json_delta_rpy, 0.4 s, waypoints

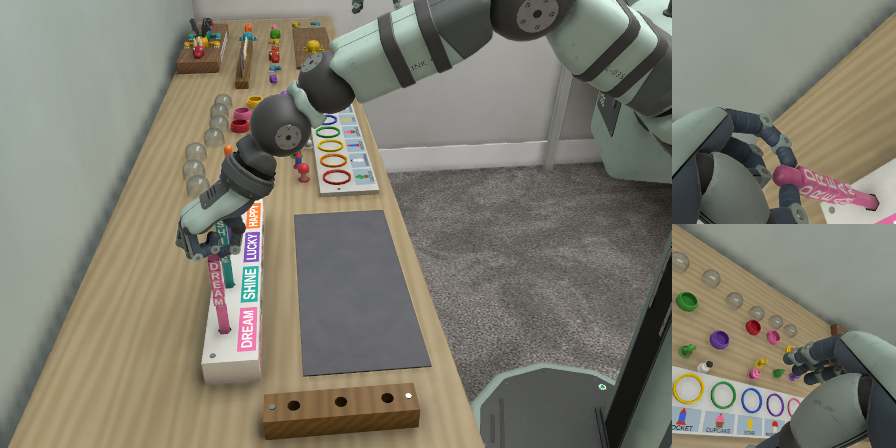R 546 -265 331, 0 0 -100, 97 -26 0, 81, tips 13 -10 103, 18 89 104, 3 90 105, -11 90 102. L 649 397 165, 0 0 -100, -87 -50 0, 2, tips 10 -28 90, 20 -49 92, 6 -37 60, -8 -35 54. Base. Camera 361 940 600, 19 -82 -54, -98 -22 -1

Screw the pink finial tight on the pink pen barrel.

{"right": {"position": {"x": 0.3, "y": 0.4, "z": -0.1}, "rotation": {"roll": -0.1, "pitch": 0.0, "yaw": 0.8}}, "left": {"position": {"x": -0.3, "y": 0.2, "z": -0.5}, "rotation": {"roll": -0.1, "pitch": -0.1, "yaw": -0.3}, "grip": 0.04, "thumb": {"thumb_x": -5.5, "thumb_y": 1.4, "thumb_z": 0.0}, "index": {"index_x": 5.4, "index_y": -1.9, "index_z": 0.0}, "middle": {"middle_x": 0.0, "middle_y": 0.0, "middle_z": -0.8}, "ring": {"ring_x": 0.0, "ring_y": 0.0, "ring_z": 0.1}}, "base": {"forward": 0.1, "left": 0.0, "turn_left": -0.1}}
